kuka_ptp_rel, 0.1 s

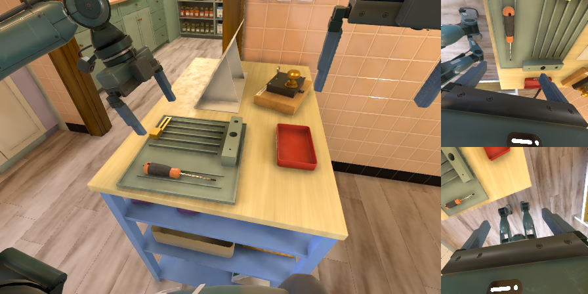R joints 133 23 -102 89 -51 96 -116, 411 -69 346, 0 0 -100, 0 -100 0, 110. L joints 89 70 -70 105 106 -92 124, 439 297 214, 11 -32 -94, 99 -5 13, 110. Torso joints 376. Base. Head 19 42. Camera 108 28 471, 70 25 -67, 33 -94 0

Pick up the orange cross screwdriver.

R: PTP_REL {A1 -0.20, A2 -0.04, A3 0.50, A4 -0.38, A5 -0.16, A6 0.52, A7 0.03}
L: PTP_REL {A1 3.13, A2 -2.22, A3 -4.10, A4 -0.10, A5 -0.97, A6 -1.23, A7 3.77}
SET_torso({t1 -2.2})
